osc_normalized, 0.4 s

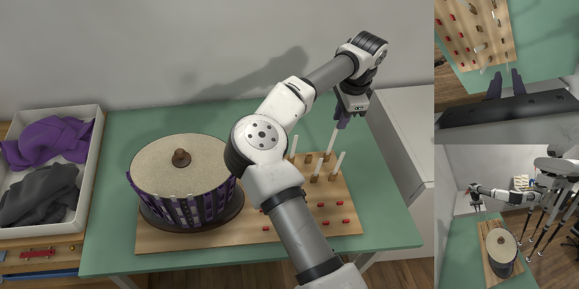R 809 -140 205, 0 0 -100, 100 0 0, 22. Base. Camera 258 189 868, 61 0 -79, -7 -100 -6

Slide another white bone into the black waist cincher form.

[0.001, 0.001, -0.066, 0.000, 0.000, 0.000, 1.00, 0.000, 0.000, 0.000]
